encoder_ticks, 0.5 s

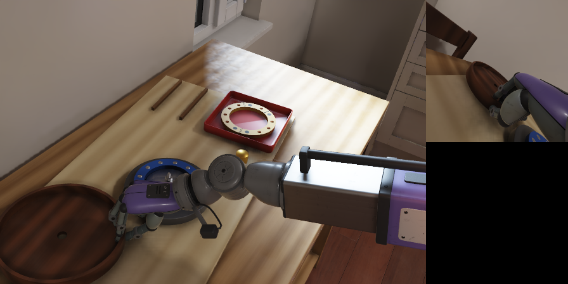R joints 10 75 122 54 -27 -63, 797 -40 807, 39 10 -92, 88 24 40, 1, tips 16 38 121, 26 54 121, 6 53 122, -8 31 76, -18 31 68. Torso joints 601. Base. Camera 572 487 1484, 12 -77 -62, -97 -23 10
2162,2903,122,2660,1739,1327,1,16,38,121,26,54,121,6,53,122,-8,31,76,-18,31,68,601,0,0,2048

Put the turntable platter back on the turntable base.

2163,2942,114,2606,1715,1388,0,25,86,84,17,28,107,3,26,104,-8,29,69,-15,30,60,601,0,0,2048
